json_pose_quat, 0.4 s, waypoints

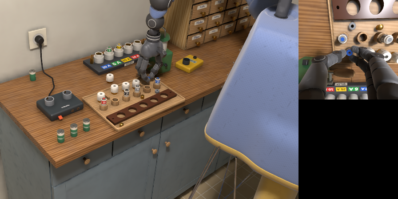R 552 -65 911, 0 1 -100, 32 95 1, 10, tips 0 -17 177, 15 17 179, -15 14 178. Camera -201 1221 1817, 41 -71 -57, -83 -55 9
{"arm": {"position": [0.552, -0.065, 0.911], "rotation": [0.001, 0.164, 0.986, 0.003], "gripper": 0.010, "thumb": [0.000, -0.017, 0.177], "index": [0.015, 0.017, 0.179], "middle": [-0.015, 0.014, 0.178]}}

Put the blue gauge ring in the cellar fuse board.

{"arm": {"position": [0.571, -0.064, 0.972], "rotation": [0.002, 0.126, 0.992, 0.000], "gripper": 0.000, "thumb": [0.000, -0.015, 0.176], "index": [0.015, 0.014, 0.177], "middle": [-0.015, 0.012, 0.178]}}
